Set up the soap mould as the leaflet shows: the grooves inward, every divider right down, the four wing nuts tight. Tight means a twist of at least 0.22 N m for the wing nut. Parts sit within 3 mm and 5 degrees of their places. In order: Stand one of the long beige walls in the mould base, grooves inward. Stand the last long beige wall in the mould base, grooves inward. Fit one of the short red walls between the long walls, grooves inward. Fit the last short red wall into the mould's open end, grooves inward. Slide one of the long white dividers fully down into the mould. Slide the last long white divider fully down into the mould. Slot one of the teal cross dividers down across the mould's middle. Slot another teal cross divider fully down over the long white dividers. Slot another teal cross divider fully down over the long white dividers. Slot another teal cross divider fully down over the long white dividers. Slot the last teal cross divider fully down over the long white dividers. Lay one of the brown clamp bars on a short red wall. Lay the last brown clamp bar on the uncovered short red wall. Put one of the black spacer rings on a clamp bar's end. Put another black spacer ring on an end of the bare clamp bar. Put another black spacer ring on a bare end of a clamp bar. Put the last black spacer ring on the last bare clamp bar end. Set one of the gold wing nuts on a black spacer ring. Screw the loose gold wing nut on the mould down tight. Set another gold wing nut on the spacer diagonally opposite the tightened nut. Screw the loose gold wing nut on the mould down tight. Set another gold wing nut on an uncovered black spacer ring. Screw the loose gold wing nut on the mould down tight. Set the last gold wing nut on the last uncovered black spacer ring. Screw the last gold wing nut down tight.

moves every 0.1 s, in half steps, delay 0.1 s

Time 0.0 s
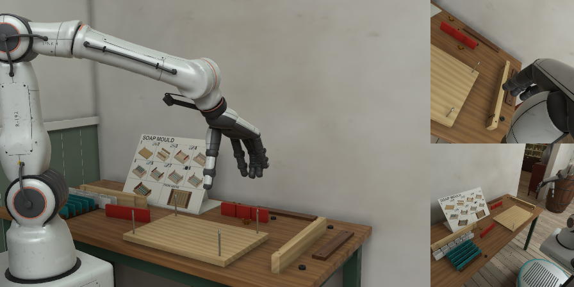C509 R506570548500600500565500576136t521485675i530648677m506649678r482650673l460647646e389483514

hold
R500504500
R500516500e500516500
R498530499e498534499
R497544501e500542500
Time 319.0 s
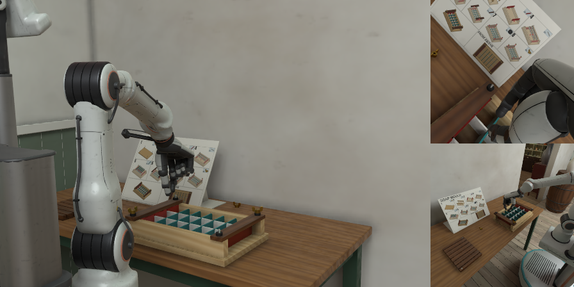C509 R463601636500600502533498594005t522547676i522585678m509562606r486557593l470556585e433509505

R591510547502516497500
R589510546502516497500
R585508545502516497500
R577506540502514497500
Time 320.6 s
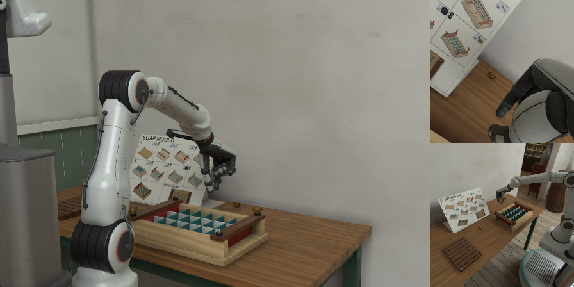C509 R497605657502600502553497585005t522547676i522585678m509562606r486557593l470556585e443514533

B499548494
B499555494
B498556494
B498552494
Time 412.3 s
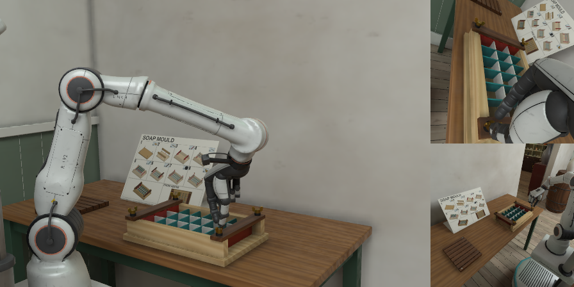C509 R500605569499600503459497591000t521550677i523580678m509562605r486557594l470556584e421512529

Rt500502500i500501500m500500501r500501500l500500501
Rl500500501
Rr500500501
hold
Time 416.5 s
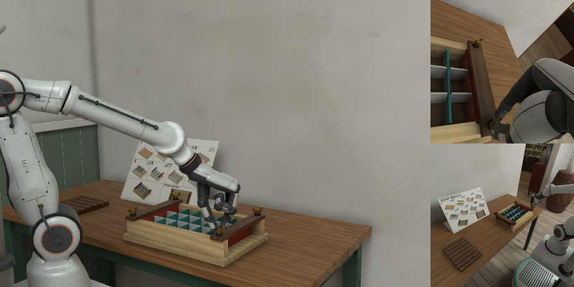C509 R500610569502600501596498529000t518551676i523581678m510563590r486560581l469559573e378512518

R500500500498538499500i500498499m499499505r500499504l501499504
R501500498500538500500t506503500m499499505r500499504l501499504
R501500498500538500500m500500505r500499504l500499503
R503500499497540501500m500500504r500499503l500499503
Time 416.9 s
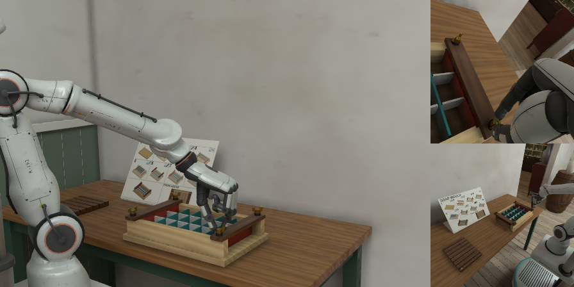C509 R500610569503600500600497502000t515550676i523582678m509562596r486559585l470557577e380512516

R502500501497540501500r500499502
R500500500500540500500r500500502
R500500500500536500500i500499500m500500501l501500501
R501500498497528501500m500500502r500500502
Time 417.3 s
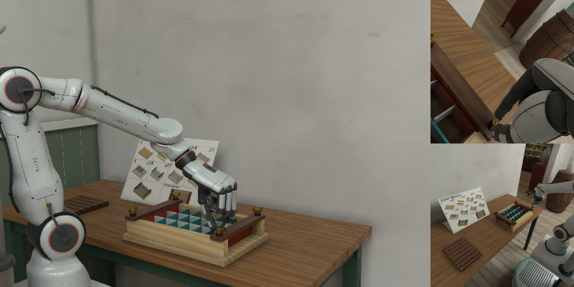C509 R500609569503600500596497472000t516550677i523581678m509562600r486558589l469556580e386511517

R501500498497518501500t506503500l501500501
R500500500499510502500m500500502l500499501
R500500500r500500501l500499501
Rl500500501
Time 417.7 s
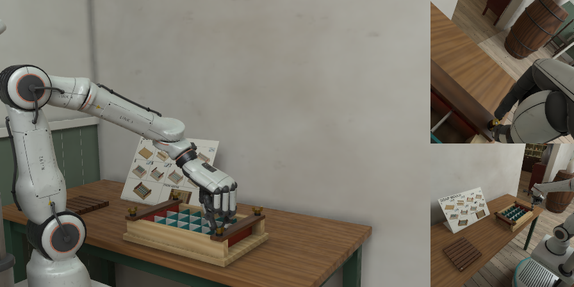C509 R500609569503600498591496458001t515549677i524581678m509562602r486558590l470556581e390510520

R500500500500500500500i499499500m500500501r500500501
hold
R501500498500504500500l501500501
R501500498500516500500
R498502499500524500500
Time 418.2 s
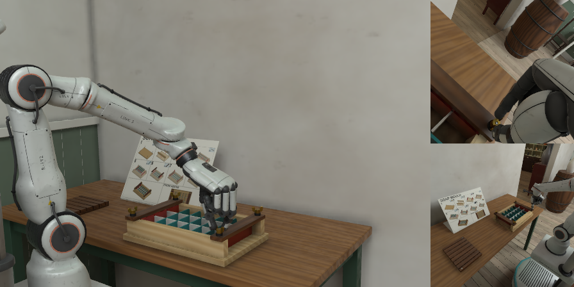C509 R501609569503600498591497458001t515549677i523581679m509562603r486558591l470556583e391510520

R498502499500528500500
R501500498499528502500r500500501
R501502498499528502500m500500501
R499502497500524500500
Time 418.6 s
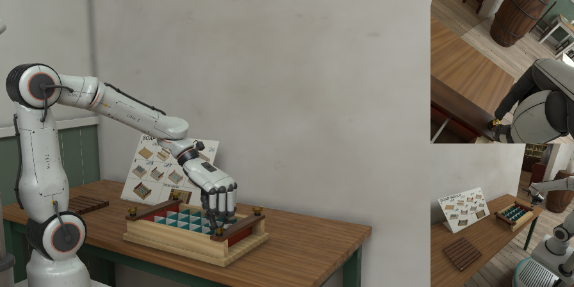C509 R501609569503600498581497442001t514549677i523581679m509562603r486558592l470556583e395509523

hold
hold
R498500499499488502500
R498500499499472502500
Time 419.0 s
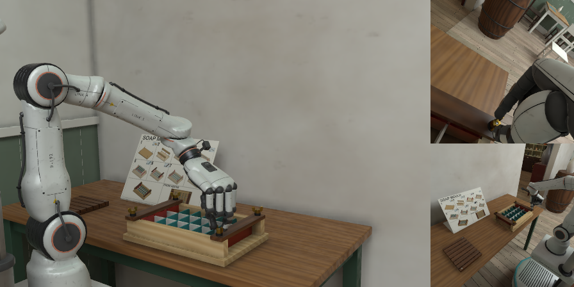C509 R501609569503600498575497434001t513549677i523581679m509562604r486558592l470556583e398509525

R499500497500464500500
R499498497500464500500
R498494499501468498500t505502499i499501499
R500488500501472498500m500500501r500499501l500500501
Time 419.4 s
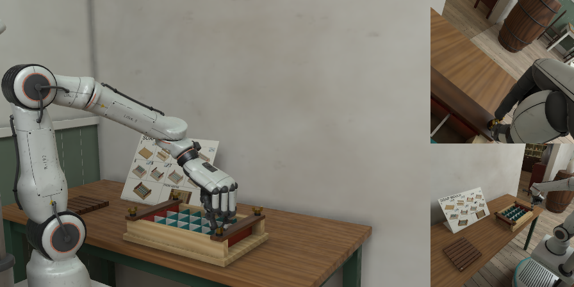C509 R500609569502600498590497457000t518550677i523581679m509562604r486558592l470556583e390510520

R500470500501484498500t503495500i499507500
R500448500t503489500i499513500m500500501
R500428500t501483500i499517500
R500414500500504500500t500482500i499518500
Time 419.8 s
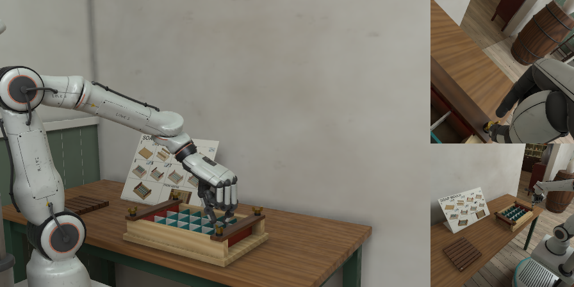C509 R500603569503600499594497466008t521545677i522587678m509562605r486557593l470556584e386511517

R500410500499508502500t500483500i500517500
R500416500499510502500i500511500
R502434501499510502500i500505500
R503454499499508502500
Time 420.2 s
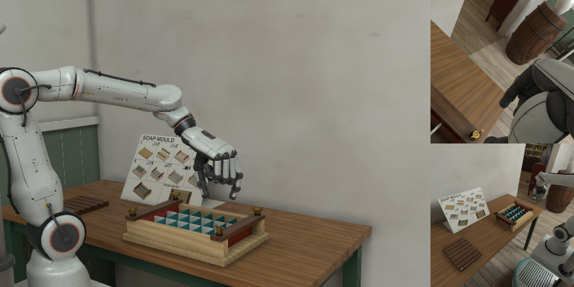C509 R500583569503600499592496461040t521524677i522609678m509562605r486557593l470556584e385511515

R500480500
R500494500
R500500500500500500500
hold
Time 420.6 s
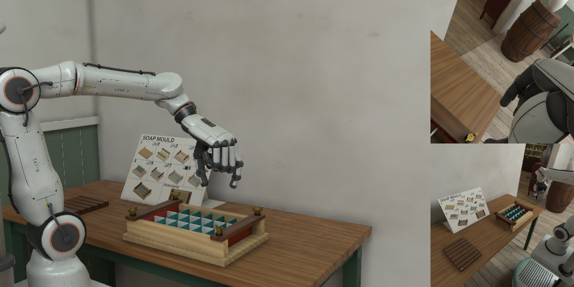C509 R500578569503600498591497459041t521523677i522610678m509562605r486557593l470556584e385511516

hold
hold
hold
hold
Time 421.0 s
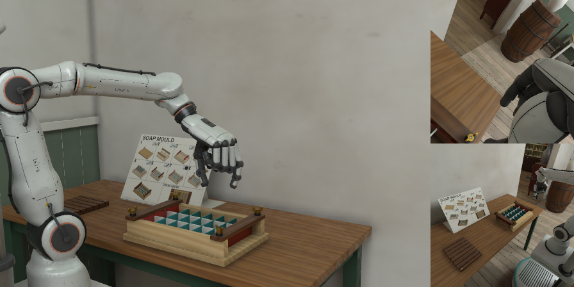C509 R500578569503600498591497458041t521523677i522610678m509562605r486557593l470556584e385511516

hold
hold
hold
hold
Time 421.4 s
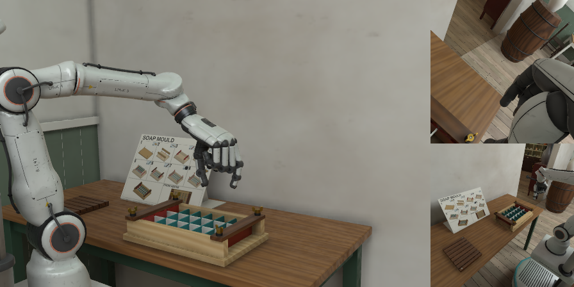C509 R500578569503600498591497458041t521523677i522610678m509562605r486557593l470556584e385511516

done
